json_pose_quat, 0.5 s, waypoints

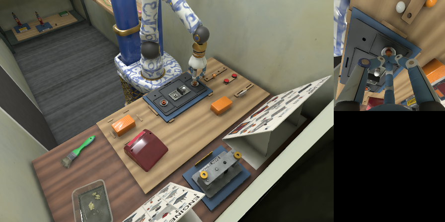R 347 87 850, 2 -2 -100, 100 -1 2, 1, tips 0 -10 146, 7 3 145, -6 4 145. Base. Camera 878 -520 1574, -49 37 -79, 63 78 -2
{"arm": {"position": [0.347, 0.087, 0.850], "rotation": [0.013, 0.710, 0.704, -0.002], "gripper": 0.001, "thumb": [0.000, -0.010, 0.146], "index": [0.007, 0.003, 0.145], "middle": [-0.006, 0.004, 0.145]}, "base": [0.000, 0.000, 0.000]}

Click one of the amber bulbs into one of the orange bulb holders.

{"arm": {"position": [0.346, 0.085, 0.829], "rotation": [-0.003, 0.710, 0.704, -0.001], "gripper": 0.003, "thumb": [0.000, -0.009, 0.147], "index": [0.008, 0.005, 0.147], "middle": [-0.008, 0.005, 0.147]}}
